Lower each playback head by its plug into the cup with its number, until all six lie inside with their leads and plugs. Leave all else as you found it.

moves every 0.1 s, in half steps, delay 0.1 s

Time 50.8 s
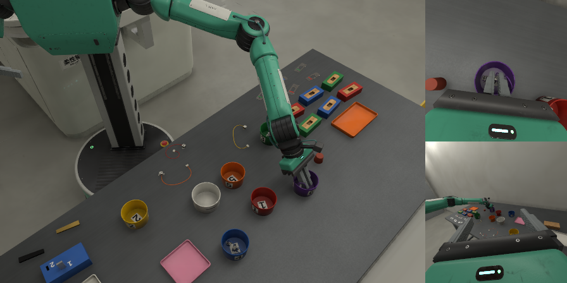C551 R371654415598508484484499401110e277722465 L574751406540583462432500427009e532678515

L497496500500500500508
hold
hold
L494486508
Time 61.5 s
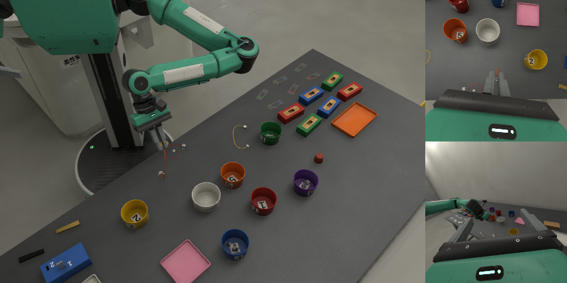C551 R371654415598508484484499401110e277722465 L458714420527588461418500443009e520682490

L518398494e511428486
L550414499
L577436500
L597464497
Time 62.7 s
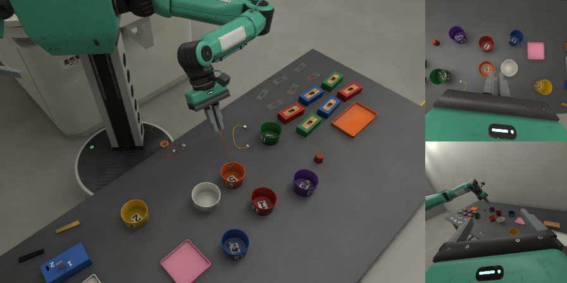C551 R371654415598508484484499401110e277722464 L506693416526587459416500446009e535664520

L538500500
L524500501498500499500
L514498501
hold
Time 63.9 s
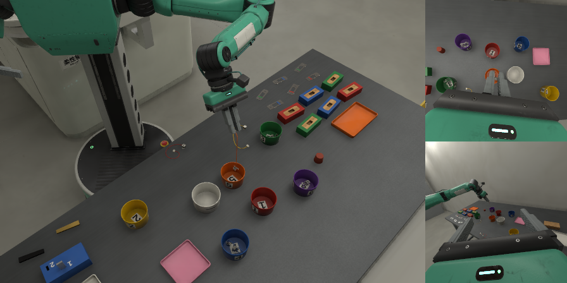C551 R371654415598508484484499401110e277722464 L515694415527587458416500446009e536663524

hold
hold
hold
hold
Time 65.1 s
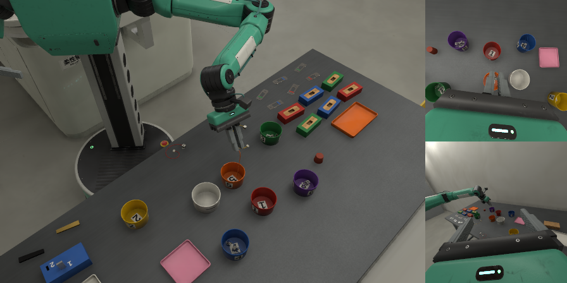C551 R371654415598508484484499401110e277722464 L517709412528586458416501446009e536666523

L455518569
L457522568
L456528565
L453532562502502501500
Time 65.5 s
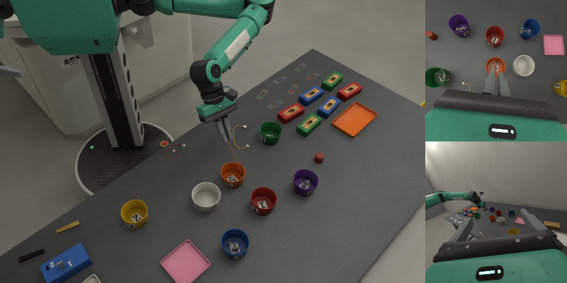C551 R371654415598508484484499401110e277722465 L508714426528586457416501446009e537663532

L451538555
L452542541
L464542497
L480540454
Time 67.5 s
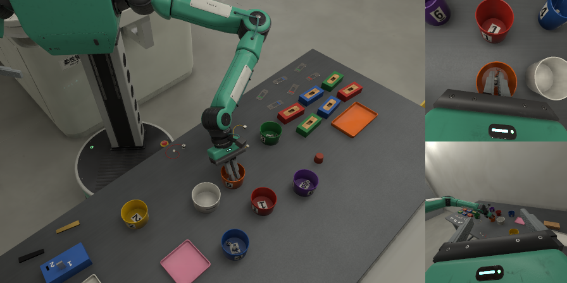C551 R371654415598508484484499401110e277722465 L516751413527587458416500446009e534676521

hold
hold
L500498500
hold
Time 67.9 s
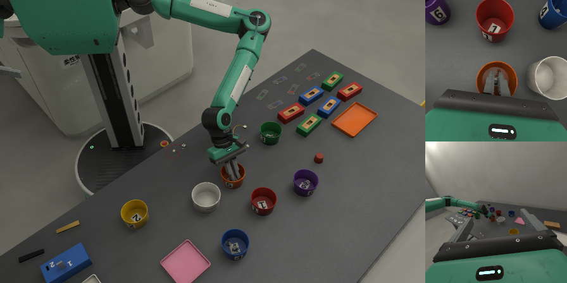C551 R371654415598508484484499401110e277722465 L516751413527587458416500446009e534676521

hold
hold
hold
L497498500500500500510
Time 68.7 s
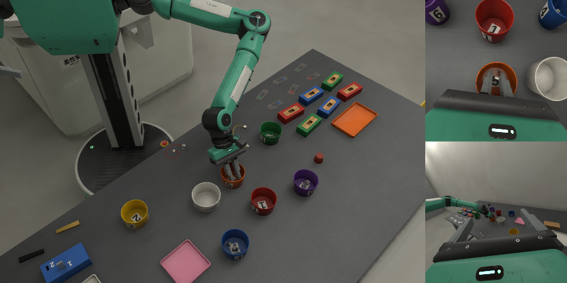C551 R371654415598508484484499401110e277722465 L516751413527587458416500446017e533676520

L487462520
L480438532498500499503
L473420540
L468424546500500500509
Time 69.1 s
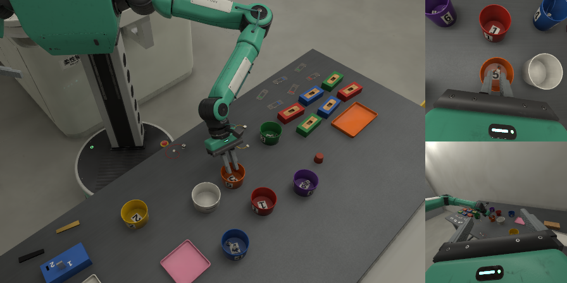C551 R371654415598508484484499401110e277722465 L513742418528586457416500446020e535673524

L466440549
L473464540
L487484520
L495496506
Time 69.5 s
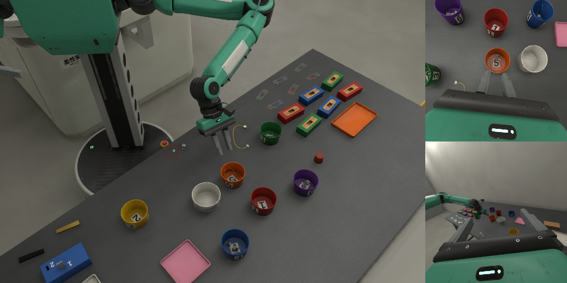C551 R371654415598508484484499401110e277722465 L508731427527586457415500447026e537666531

hold
hold
L483498509500490500500
L465498518502480501500
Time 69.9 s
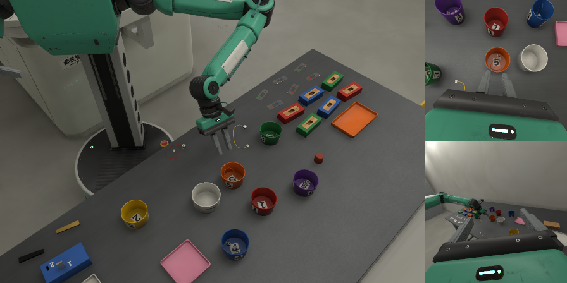C551 R371654415598508484484499401110e277722465 L507731427528586458416501446026e537666531

L440500527500474503500
L423502533500468503500
L415504540502466501500e485538442
L415506540502466501500
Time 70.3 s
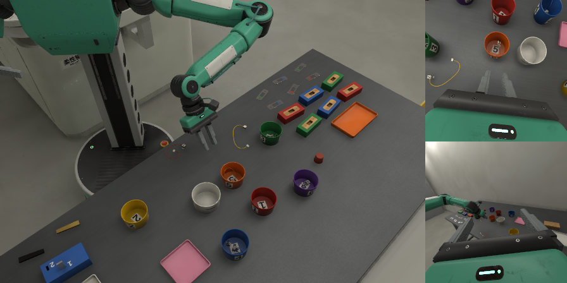C551 R371654415598508484484499401110e277722465 L491732434535587466432499427026e534673522

L413508538503464502500
L416516538503464502500
L420530536502466501500
L427544534502466501500
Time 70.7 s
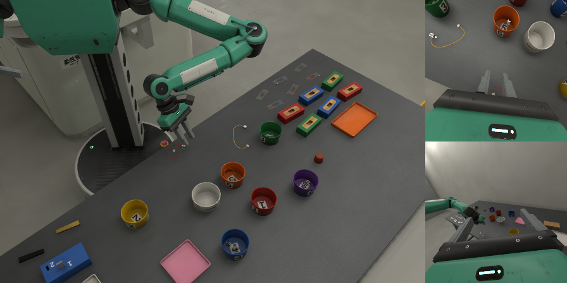C551 R371654415598508484484499401110e277722465 L476735441540588476451499413026e530681511

L442552528502464504500e464544449
L459552523502466504500e471528459
L475540516502476501500e478522473
L485526509502486501500e486520486
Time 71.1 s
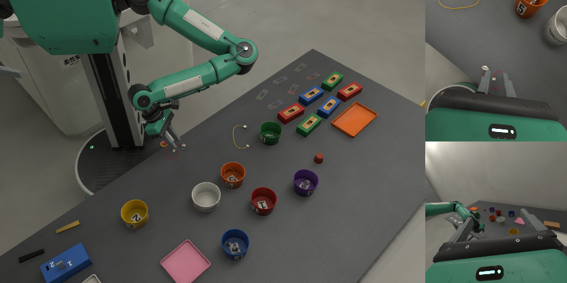C551 R371654415598508484484499401110e277722465 L464746446543590488474500404026e522692501

L493510505502492501500
hold
L499498502
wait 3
L503512500497502500491
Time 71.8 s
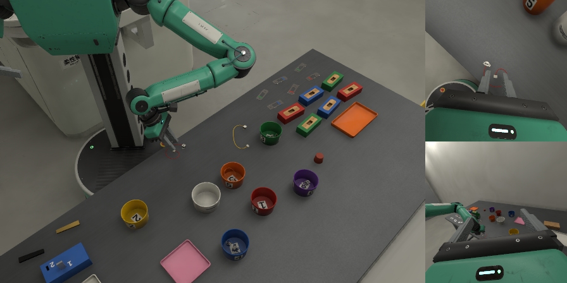C551 R371654415598508484484499401110e277722465 L463748447543590491479501402026e521694499

L504526498
L503528500
L502520501
L499512502
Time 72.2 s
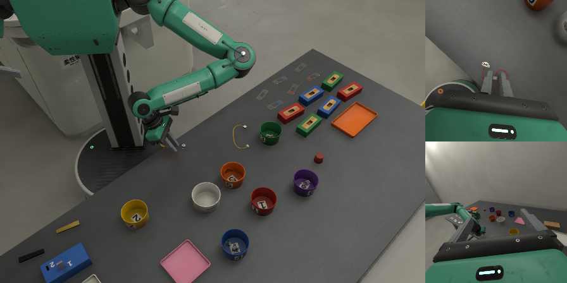C551 R371654415598508484484499401110e277722465 L464753446543590490478500402017e521696500

L499506502
L499502502
hold
L499498502500500500483
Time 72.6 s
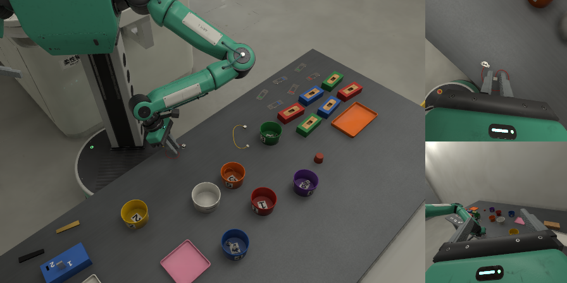C551 R371654415598508484484499401110e277722465 L464755446543590490478500403017e520696500

hold
L499498502
hold
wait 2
L500478503
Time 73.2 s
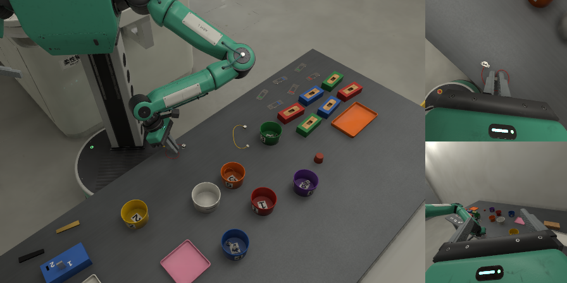C551 R371654415598508484484499401110e277722465 L464755446543590490478500403009e520696500

L502454504
L505424507e514466496
L511404512e521442493
L516394518498504499500e527422498
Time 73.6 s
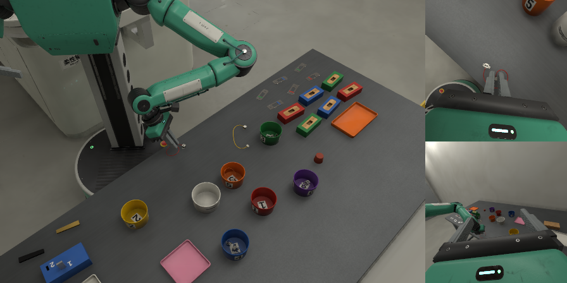C551 R371654415598508484484499401110e277722465 L465743447543590490477499403009e523688500

L521394522498508499500e530420511
L522392520501512498500e526424516
L522392515501514498500e523426519
L522394505500514497500e519428518
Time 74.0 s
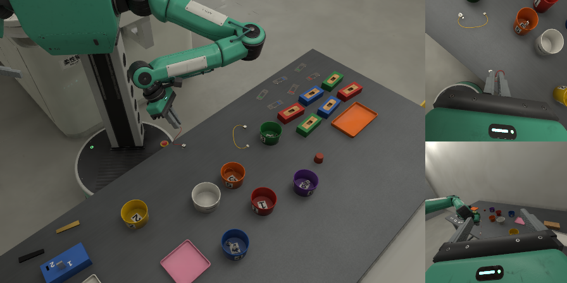C551 R371654415598508484484499401110e277722465 L470720451542589486470499405009e530671504

L524394496498514496500e515440520
L528398484500516497500e512452520
L536408470498516499500
L554436451497516498500
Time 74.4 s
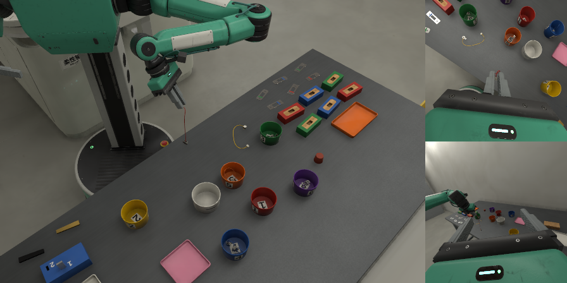C551 R371654415598508484484499401110e277722465 L475700450542589481460499408009e532662507

L569462435498516496500
L577484429498516496500
L580498428497516498500
L580504428497516498500
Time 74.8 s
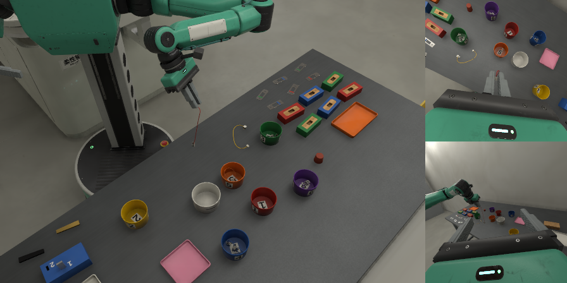C551 R371654415598508484484499401110e277722465 L489690436541588475450499414009e534659513

L580504428497518498500
L580506428497518495500
L580506428497516495500
L578506427497516498500
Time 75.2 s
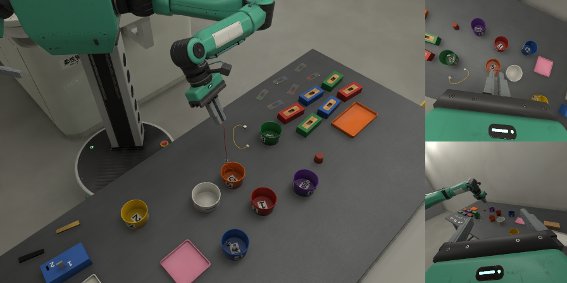C551 R371654415598508484484499401110e277722465 L507691420538587469439499421009e535659516

L577504429497516498500
L573504433497516495500
L567504438497518495500
L558504446497518498500
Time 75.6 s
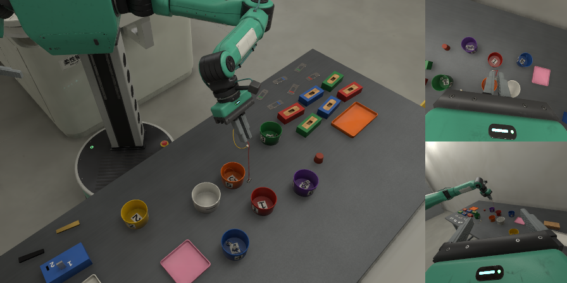C551 R371654415598508484484499401110e277722465 L524693405536586463430499429009e534660513

L548502456497516498500
L537502466498516496500
L527502473498516496500
L518502481498512496500
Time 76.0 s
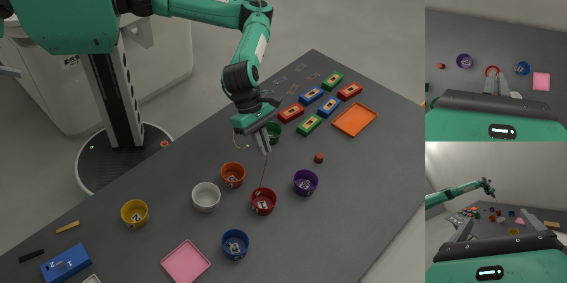C551 R371654415598508484484499401110e277722465 L535693394532585458421499438009e533661510

L510500490498506499500
hold
hold
hold
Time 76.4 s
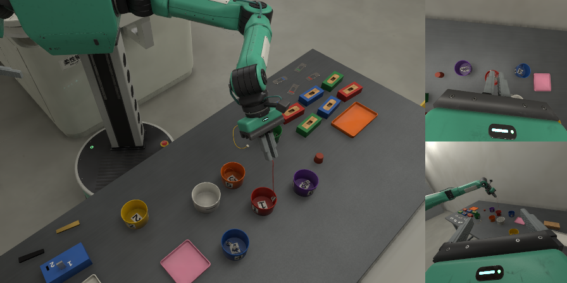C551 R371654415598508484484499401110e277722465 L538694391530584455418499443009e532661509

hold
hold
hold
hold
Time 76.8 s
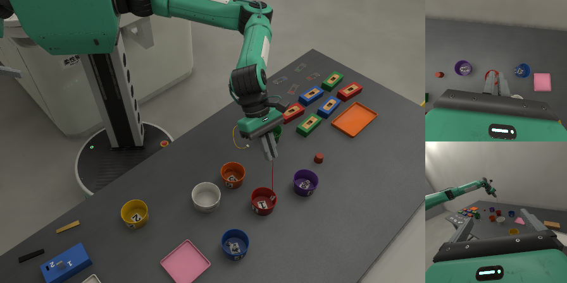C551 R371654415598508484484499401110e277722465 L538694391530584455418499443009e532661509

hold
hold
hold
hold
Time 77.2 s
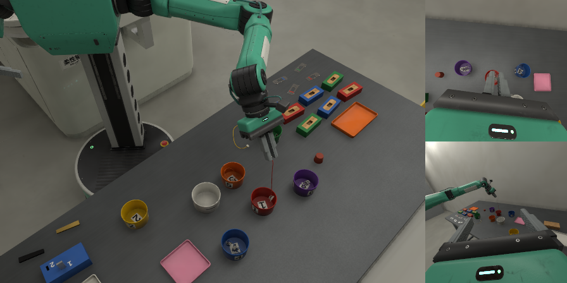C551 R371654415598508484484499401110e277722465 L538694391530584455418499443009e532661509

hold
hold
hold
hold
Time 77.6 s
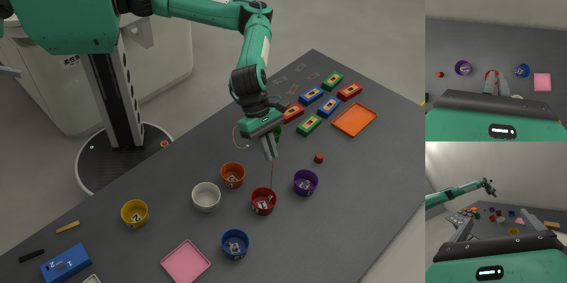C551 R371654415598508484484499401110e277722465 L538694391530584455418499443009e532661509

hold
hold
hold
hold
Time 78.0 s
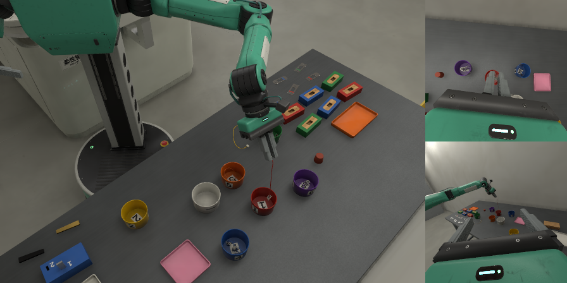C551 R371654415598508484484499401110e277722465 L538694391530584455418499443009e532661509

hold
hold
hold
L502508497501502498500
L509522492
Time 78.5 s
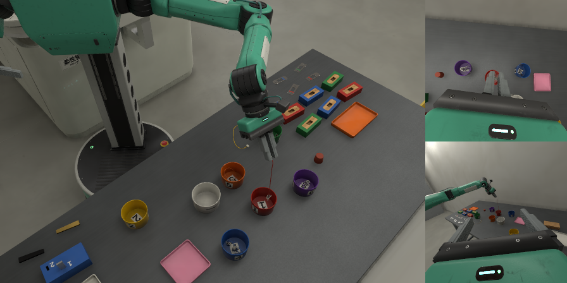C551 R371654415598508484484499401110e277722465 L538694391530584455418499443009e532661509

L517540485
L522552482
L519560489
L509558505498500499500
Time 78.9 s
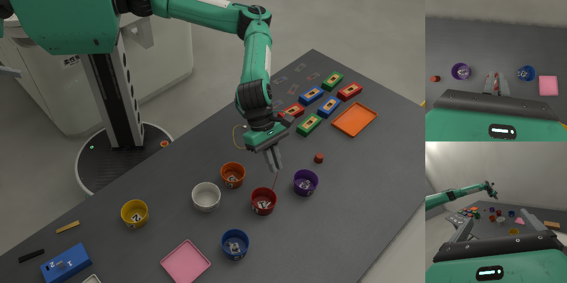C551 R371654415598508484484499401110e277722465 L542704387530584456417500444009e531664506

L488546528
L469534549
L458526559
L456522559
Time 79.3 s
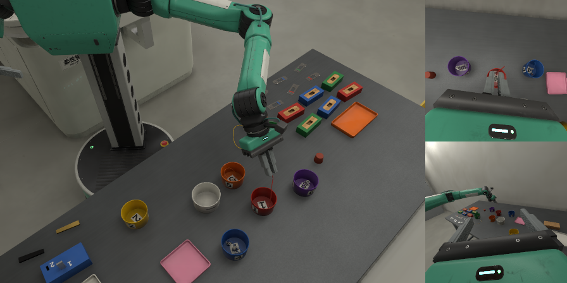C551 R371654415598508484484499401110e277722465 L538715396531584455418500443009e534666514

L457522558
L455524556
L456526555
L460528547
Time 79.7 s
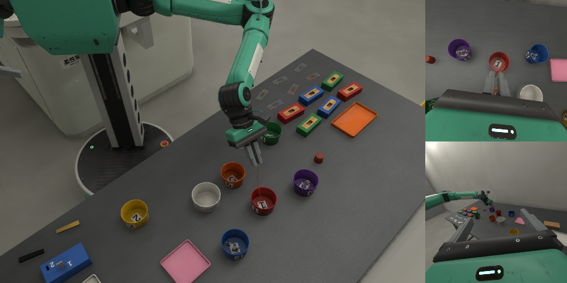C551 R371654415598508484484499401110e277722465 L529721408531584455418500443009e536664523

L473534514
L486538479e493510464
L501534450e488518447
L516524438e485522442
